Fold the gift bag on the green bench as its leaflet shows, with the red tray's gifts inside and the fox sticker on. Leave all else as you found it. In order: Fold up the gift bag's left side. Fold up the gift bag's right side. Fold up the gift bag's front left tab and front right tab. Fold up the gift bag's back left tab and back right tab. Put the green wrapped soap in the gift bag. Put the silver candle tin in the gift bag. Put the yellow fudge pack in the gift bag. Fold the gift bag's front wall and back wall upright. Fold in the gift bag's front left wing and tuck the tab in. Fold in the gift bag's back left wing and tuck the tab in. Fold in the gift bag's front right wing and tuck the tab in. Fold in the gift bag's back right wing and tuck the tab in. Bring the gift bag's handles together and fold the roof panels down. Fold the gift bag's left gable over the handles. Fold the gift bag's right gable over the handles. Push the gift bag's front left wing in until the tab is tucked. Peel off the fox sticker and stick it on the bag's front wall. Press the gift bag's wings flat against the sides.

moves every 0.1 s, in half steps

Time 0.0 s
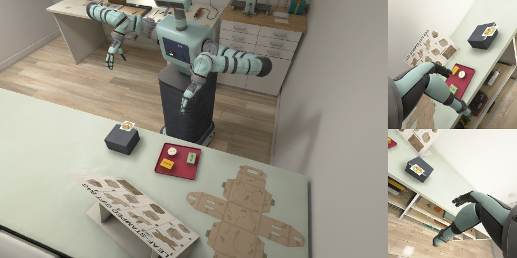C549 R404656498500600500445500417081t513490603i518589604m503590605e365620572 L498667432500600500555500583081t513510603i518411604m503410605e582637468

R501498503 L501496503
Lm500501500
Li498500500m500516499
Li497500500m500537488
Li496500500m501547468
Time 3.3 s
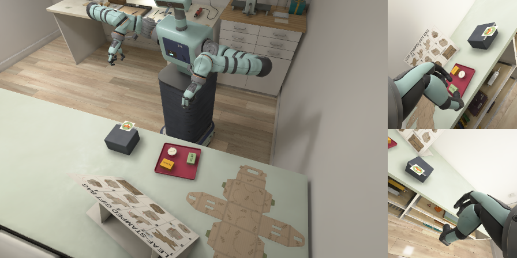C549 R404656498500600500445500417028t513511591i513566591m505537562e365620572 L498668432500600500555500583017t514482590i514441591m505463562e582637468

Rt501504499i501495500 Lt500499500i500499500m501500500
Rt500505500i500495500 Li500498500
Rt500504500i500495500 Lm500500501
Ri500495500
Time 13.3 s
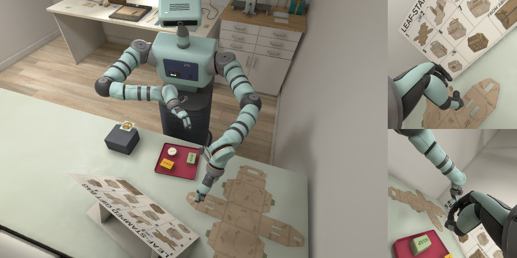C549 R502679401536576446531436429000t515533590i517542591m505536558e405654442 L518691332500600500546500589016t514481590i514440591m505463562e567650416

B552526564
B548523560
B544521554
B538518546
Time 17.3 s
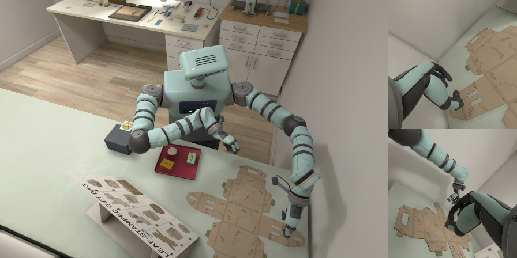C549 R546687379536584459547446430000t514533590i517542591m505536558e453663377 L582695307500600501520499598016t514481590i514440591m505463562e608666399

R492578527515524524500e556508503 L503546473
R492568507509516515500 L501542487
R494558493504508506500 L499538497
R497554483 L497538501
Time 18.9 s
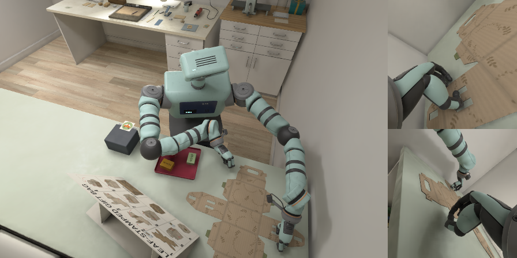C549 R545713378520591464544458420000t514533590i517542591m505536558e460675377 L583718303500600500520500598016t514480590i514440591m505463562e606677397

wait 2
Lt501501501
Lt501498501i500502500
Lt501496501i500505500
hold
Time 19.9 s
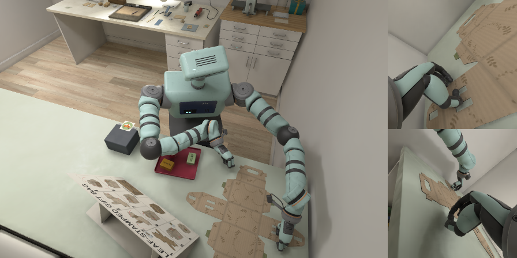C549 R545713378520591464544458420000t514533590i517542591m505536558e460675377 L583718303500600500520500598011t514477590i514443591m505463562e606677397

Lt500496498i501507497m500500497
Lt500494498i501508497
Lt501493498i501508497m500500497
Lm500500497
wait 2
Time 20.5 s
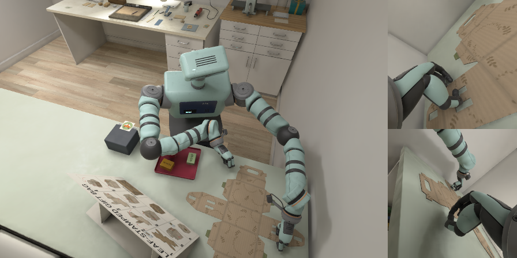C549 R545713378520591464544458420000t515533590i517542591m505536558e460675377 L583718303500600500520500598011t514477590i514444591m505463557e606677397

Lm500500497
hold
hold
L498500504m500500498
L498496504497500497500
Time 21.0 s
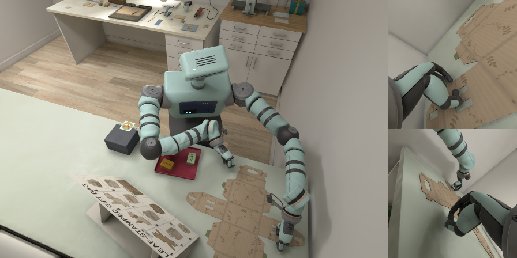C549 R545713378520591464544458420000t514533590i517542591m505536558e460675377 L583718303500600500520500598011t514477590i514444591m505463554e606677397

L498492505496500494500
L500490511498498495500
L500490520500494496500
L503492532499490497500t500492497i501509497m500499499e526488516
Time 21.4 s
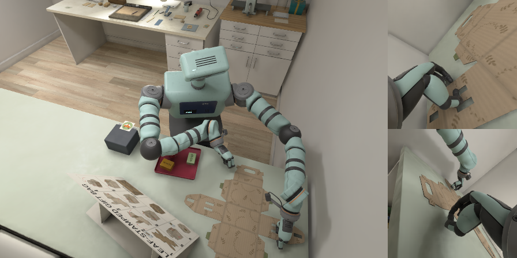C549 R545713378520591464544458420000t514533590i517542591m505536558e460675377 L583717305504600499518500598011t515478590i514445592m505463553e609676399

L505494544500486500500
L504496554500484500500
L505498562500482500500
L505496568502480501500
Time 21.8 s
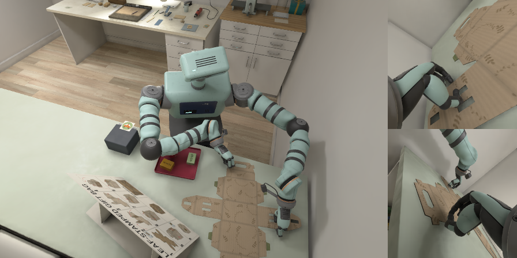C549 R545713378520591464544458420000t514533590i517542591m505536558e460675377 L585717316504600498506502600011t515478591i514445592m505462553e619673407

L504496570502478501500
L505498568502480501500
L504498565502480501500
L501496557502482501500
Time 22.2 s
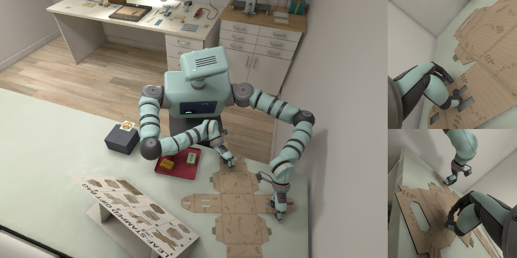C549 R545713378520591464544458420000t515533590i517542591m505536558e460675377 L586717331504600499490501599011t515478591i514445592m505462552e626669415

L499496550501486498500
L499498537501490498500
L500498524502492501500
hold
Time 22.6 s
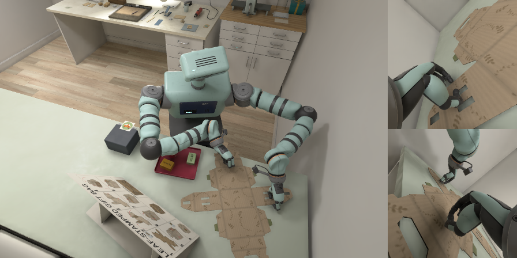C549 R545713378520591464544458420000t514533590i517542591m505536558e460675377 L587717339504600499481501598011t515478591i514445592m505462552e629668420

L498496504
hold
hold
hold
L498496499500510500500
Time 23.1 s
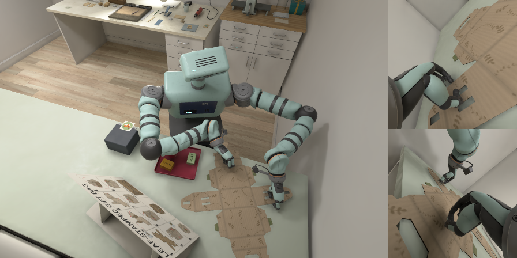C549 R545713378520591464544458420000t515533590i517542591m505536558e460675377 L587717339504600500482501598011t515478591i514445592m505462552e629667420

R497498503 L498496499501518498500
R497506503 L499496502501514498500
R497514503498500499500
R498514504 L497494503
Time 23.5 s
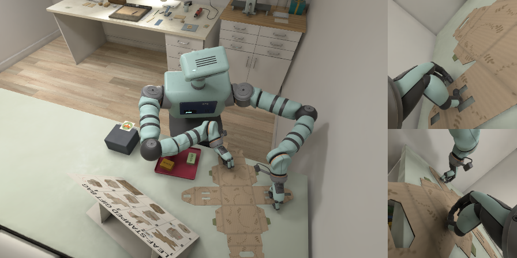C549 R545716378520591463544458421000t514533590i517542591m505536558e460676377 L587717339504600500490501600011t515478591i514445592m505462552e630668421

R499510502 L497494503501500498500
R497508501 L497492503501500494500
L495488502500500489500
Ri500498499 L493480501501500478500
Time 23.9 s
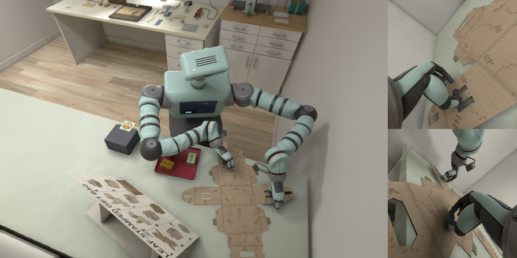C549 R545716378520591463544458421000t514534589i516543591m505536558e460677377 L587715339511599500490501600011t514477591i514445592m505462552e629667420

L488474501500500470500
L486470502499500467500
L484470502500500465500
Ri501499499 L480470500500500465500
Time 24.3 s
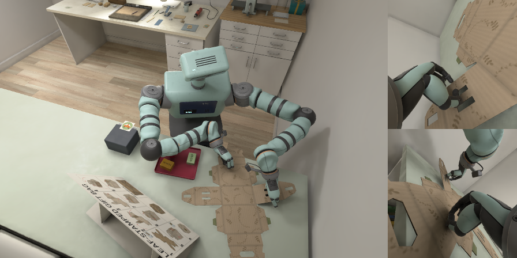C549 R544716378520591463544458420000t514534589i516543591m506536558e460677377 L585709339536593500491503600011t514477591i514445592m505462552e624664413

L478472501500500465500
Rt501499500 L478474501500498465500e456480461
L475476502502498466500
L473478501503500464500
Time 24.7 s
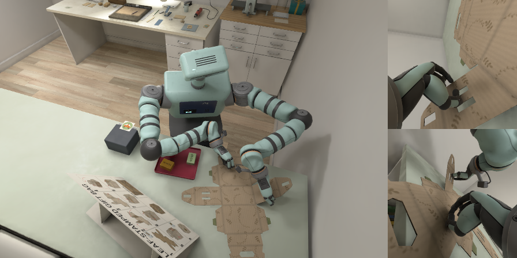C549 R544716378520591463544458421000t514534589i517543591m506536558e460677377 L581704339559581501491505600011t514477591i514445592m505462552e615660406

L475482502502500466500
L484488502500500480500
L493494501499500493500
hold
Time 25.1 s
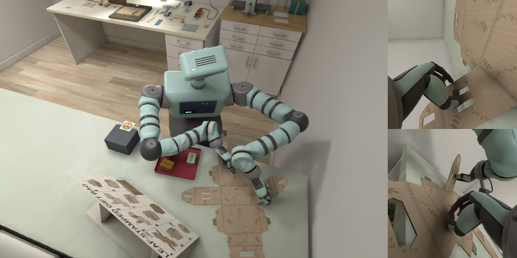C549 R544716378520591463544458420000t514534589i517543591m506536558e460677377 L579702339569572501492506600011t514477591i514445592m505462552e609659401

hold
Lt500496499i501505498
Lt499500500i500501500
Lt500501500i500499500
Lt500502500i500498500
Lt500503500i500496500m500500501
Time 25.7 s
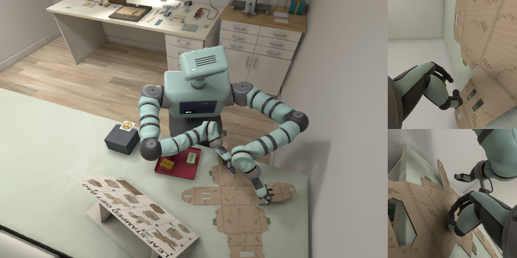C549 R544716378520591463544458421000t514534589i517543591m506536558e460677377 L579702339569572501492506600013t514479591i514444592m505462552e609659401

Lt499508500i499491500m500501505
Lt499510500i499489499
Lm500500505
Lm500500505
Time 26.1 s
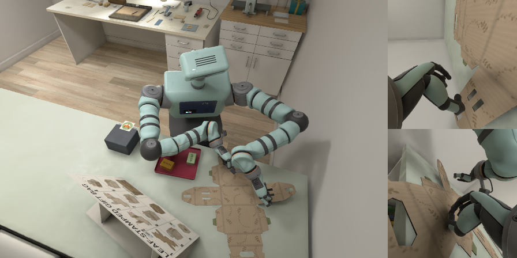C549 R544716378520591463544458421000t514534589i517543591m506536558e460677377 L579702339569572501492506600028t513488591i513433592m505463558e609659401

Lm500500505
hold
hold
L506490507500490509500
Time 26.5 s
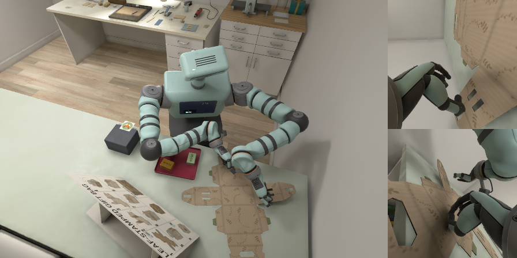C549 R544716378520591463544458421000t514534589i517543591m506536558e460677377 L579702339568573502491506599029t513489591i513432591m505463562e609659401

L518480514498470525500
L527472519494456537500
L530472522495454540500
L531472525497454540500
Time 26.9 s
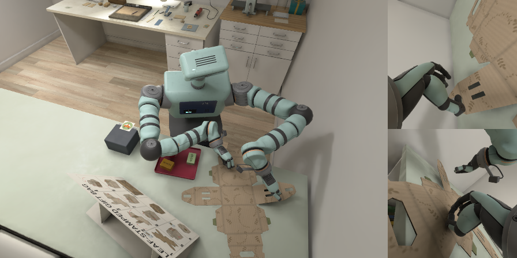C549 R544716378520591463544458421000t514534589i517543591m506536558e460677377 L584697344542589517459502591029t513489591i513432591m505463562e613654405

L531472523497452540500
L531472523495452540500
L531474525495454540500
L531474525497454540500
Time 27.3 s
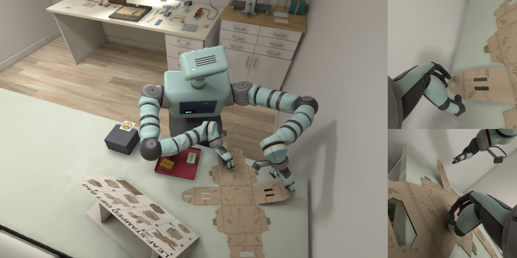C549 R544716378520591463544458421000t514534589i517543591m506536558e460677377 L590692349505597523431487571029t513489591i513432591m505463562e619649413

L531474525497454540500
L538490523497456536500
L547518521497462531500
L554550517499474522500
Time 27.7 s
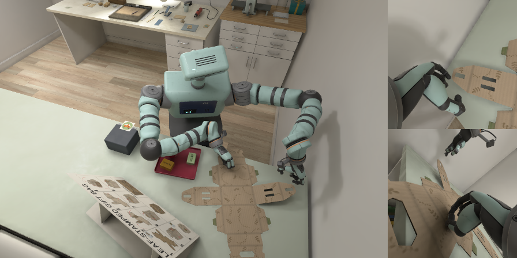C549 R544716378520591463544458421000t514534589i517543591m506536558e460677377 L599693354472595517418468547029t513489591i513432591m505463562e627649423

L558578508500490509500
L534578502499498502500
L491554500
L462504501
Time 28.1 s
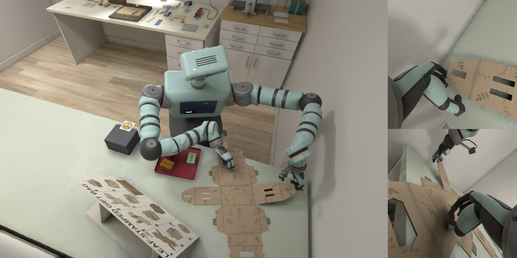C549 R544716378520591463544458421000t514534589i517543591m506536558e460677377 L602708354470594516418466545029t513489591i513432591m505463562e630655426

L452446500
L448416499
L442412498
L430420499
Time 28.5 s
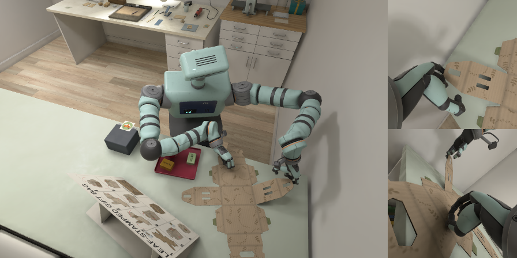C549 R544716378520591463544458421000t514534589i517543591m506536558e460677377 L590691354470594516418466545029t513489591i513432591m505463562e626648422

L421432500
L413444498
L404456499500504500500
L401472502495516496500
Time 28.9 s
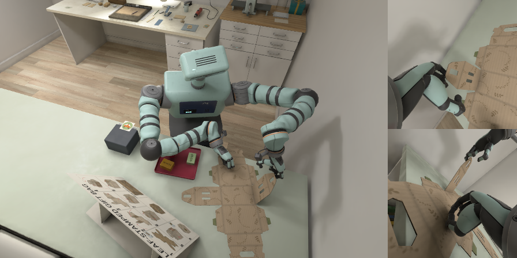C549 R544716378520591463544458421000t514534589i517543591m506536558e460677377 L570680354471594516419467548029t513489591i513432591m505463562e615640414

L405490506490532493500
L415504508486544492500
L426514509484550491500
L433522507484550491500
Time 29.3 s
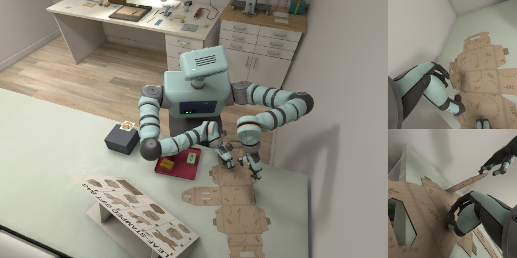C549 R544716378520591463544458421000t514534589i517543591m506536558e460677377 L553682355484598514438479576029t513489591i513432591m505463562e609640408

L436530506484550491500e488542468
L440538506484550491500
L446548504484550491500
L450556504484548491500
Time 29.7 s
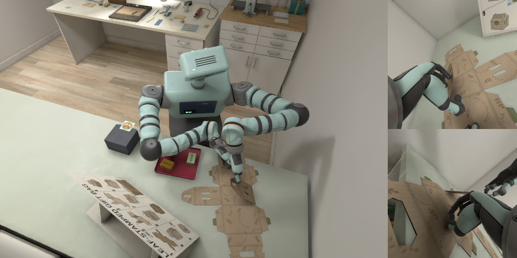C549 R544716378520591463544458421000t514534589i517543591m506536558e460677377 L540692356496600505471494595029t513489591i513432591m505463562e606649402

L455566504486542492500
L460568502490530493500
L467564501495514498500
L478546501500504500500
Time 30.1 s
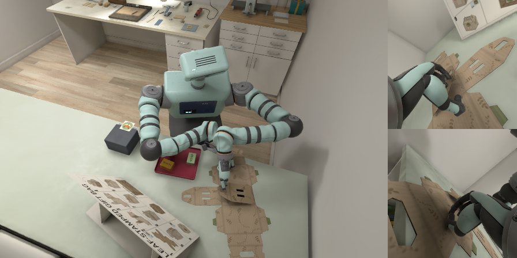C549 R544716378520591463544458421000t515534589i517543591m506536558e460677377 L532707356501600500489500599029t513489591i513432591m505463562e603661397

L490518502
hold
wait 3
L500498500
L501498498
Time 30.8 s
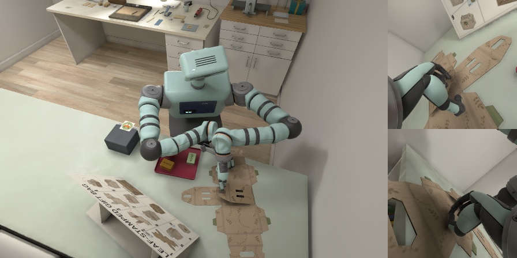C549 R544716378520591463544458421000t515534589i517543591m506536558e460677377 L531708356500600500489500599029t513489591i513432591m505463562e602662396

hold
hold
hold
L479490502t501494500i500505500
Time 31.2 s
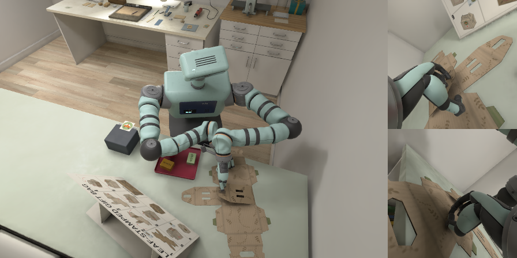C549 R544716378520591463544458421000t514534589i517543591m506536558e460677377 L531708356500600500489500599029t513489591i513432591m505463562e602662396

L460484497
L451484482498504499500i501505500
L450490465500506500500i500505500
L458498442500508500500i500504500
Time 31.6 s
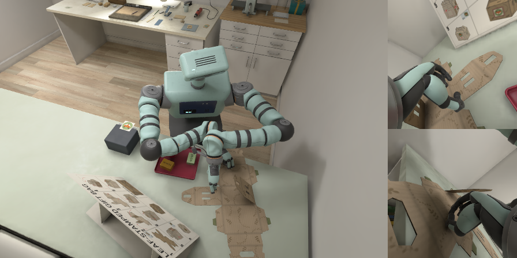C549 R544716378520591463544458421000t515534589i517543591m506536558e460677377 L521705350501600501492499600020t514483591i514439591m505463562e593661392

L466506428497510501500
L477522439497510501500t500498500i500501500
L485534460t500500499i500502499
L491522481t500498499i501504499m500500499
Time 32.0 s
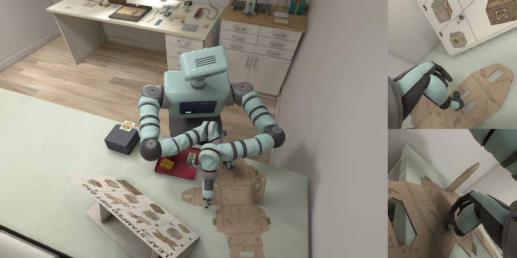C549 R544716378520591463544458420000t515534589i517543591m506536558e460677377 L516711338501600500497500600017t514482591i514441591m505463562e585668389

L498506495499502502500t500500499i500501500m500501500
Lt500499500i500498501
Lm500500501
hold
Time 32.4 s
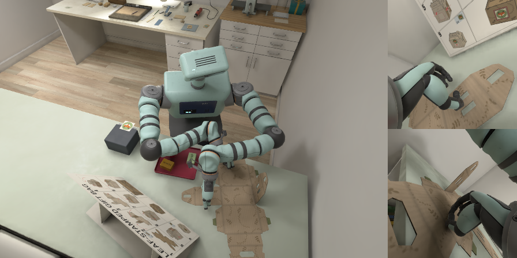C549 R544716378520591463544458421000t515534589i517543591m506536558e460677377 L516711338500600500498500600016t514481590i514441592m505464562e585669389

Ri500499499 L502502501
L502518501
L501532503498500499500
L501530503
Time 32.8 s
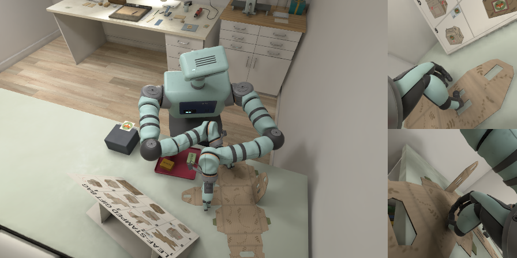C549 R544716378520591463544458421000t515535588i517544591m506536558e460677377 L516716338500600499498501600016t514481590i514440592m505463563e586672389

L501520503
hold
L500502500
L500502500
Lt501500501
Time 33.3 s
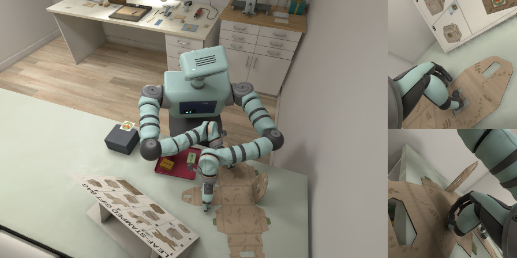C549 R544716378520591463544458421000t515535588i517544591m506536558e460677377 L516718338500600499498501600016t513480590i514440592m505463563e586673389

Lt501498501i500503500
Lt501496501i500505500
L500504500i500505500
Li501505500
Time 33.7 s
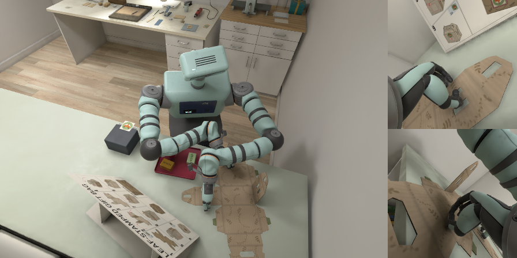C549 R544716378520591463544458421000t515535588i517544591m506536558e460677377 L516718338500600499498501600011t514478590i514444592m505463563e586673389

Li500500499
Lt501498500i500499500
Lt500500499i500503499m500500499
Lt500498499i501506498m500500497
Lt501495498i502509497
Lm500500497
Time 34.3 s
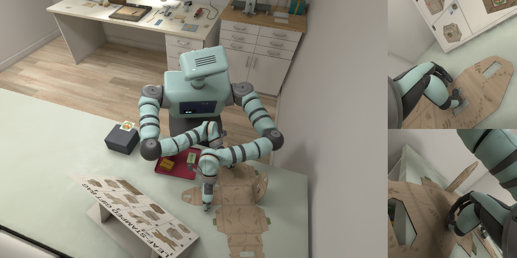C549 R544716378520591463544458421000t514535588i517544591m506536558e460677377 L516718338500600499498501600011t514477590i515444591m505463560e586673389

Lm500500497
Lt500494498
Lm500500497
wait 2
Li501509497m500500498
L499500502
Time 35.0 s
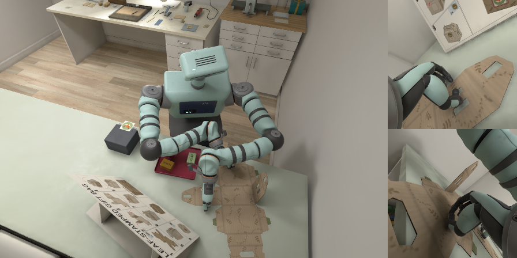C549 R544716378520591463544458421000t515535588i517544591m506536558e460677377 L516718338500600499498501600011t514477590i515444591m505463555e586673389

L499496502500500504500
L499492502500500509500m500499498
L501486503501500513500
L504482502499500522500
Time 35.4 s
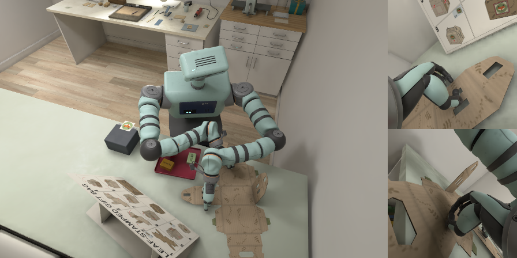C549 R544716378520591463544458421000t515535588i517544591m506536558e460677377 L516716338491600499498500600011t514477590i515445592m505462553e588674389

L505480502498500530500
L507478503500500535500
L510476502501500538500
L513476501498500539500
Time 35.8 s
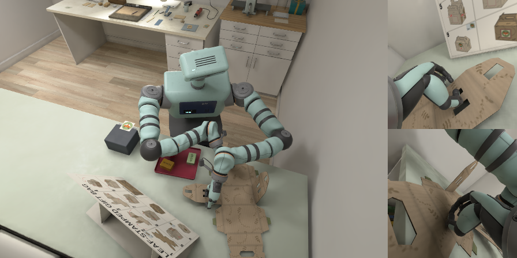C549 R544716378520591463544458421000t515535588i517544591m506536558e460677377 L517711338465594499497500600011t514477591i515445592m505462553e598678393

L514478502498500539500
L514480502500500539500
L516480503500500539500
L516480503498502539500
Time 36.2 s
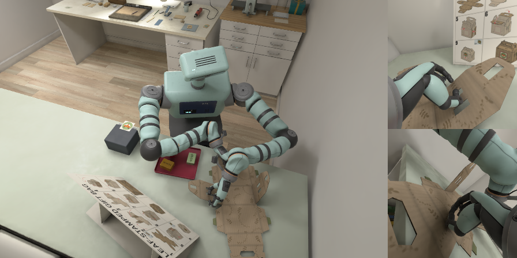C549 R544716378520591463544458421000t515535588i517544591m506536558e460677377 L519707338439579498498501600011t514477591i515445592m505462553e608684399

L519482502500502539500
L519486502499500537500
L511490500498500523500
L502496501
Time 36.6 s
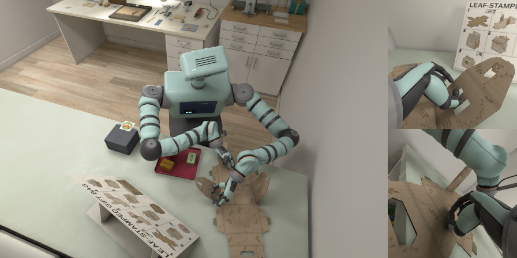C549 R544716378520591463544458421000t514535588i517544591m506536558e460677377 L522704338424564498498501600011t514477591i515445592m505462553e614691405

hold
hold
hold
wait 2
L498500504
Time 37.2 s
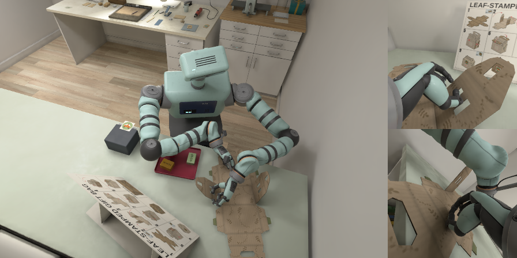C549 R544716378520591463544458421000t515535588i517544591m506536558e460677377 L522704338424564498498501600011t514477591i515445592m505462553e614691405

hold
L499498502
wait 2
Lt500497498i500504498
Lt499500500i500501500
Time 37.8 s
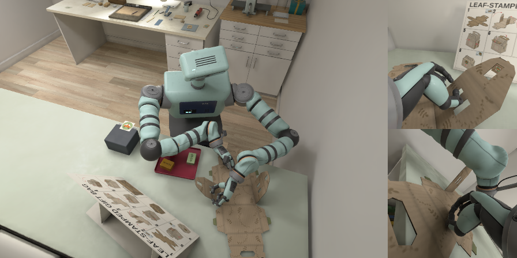C549 R544716378520591463544458421000t515535588i517544591m506536558e460677377 L521704338424564498498501600011t514477591i515445592m505462553e614691405

Ri500498500 Lt500501500i500499500
Lt500502500i500498500
Lt500504500i500496500m500500501
Ri500498499 Lt500504500i499495500m500501504
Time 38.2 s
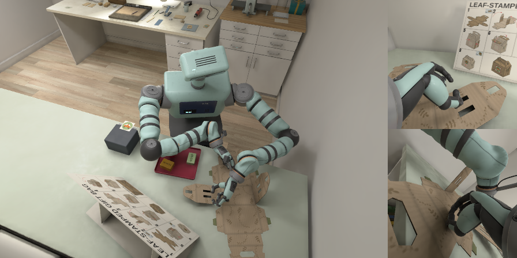C549 R544716378520591463544458421000t515534589i517543591m506536558e460677377 L522704338424564498498501600014t514479591i515443592m505462553e614691405

Lm500502506
Lm500501506
Lm500500505
hold
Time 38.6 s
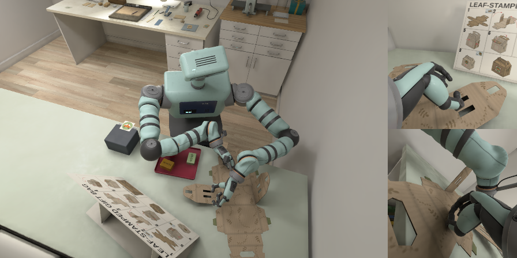C549 R544716378520591463544458421000t515534589i517543591m506536558e460677377 L522704338424565498498501600018t514482591i514439592m505464560e614691405

R486496496502500496500e481492498 L510490502m500500502
R461476489508504493500 L529476504501500498500
R432462476515506485500 L546476520498500486500m500500501
R406462460523508478500t500501500 L559492548491500465500
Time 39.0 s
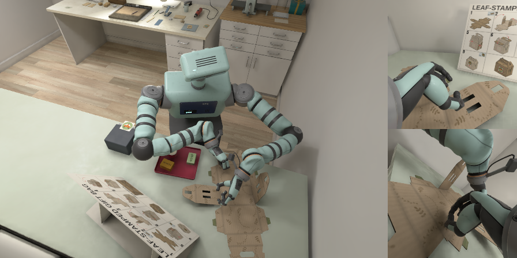C549 R537712375525592469540461417000t515533589i517543591m506536558e448674377 L528701340427568497498502600018t514482591i514439592m505464562e618687408

R393466450525508474500e342490526 L567506565487498450500
R392470447524506476500 L572512569488498444500
R393472446523504478500 L572514569490500445500
R395474442523500478500 L572516569490500445500
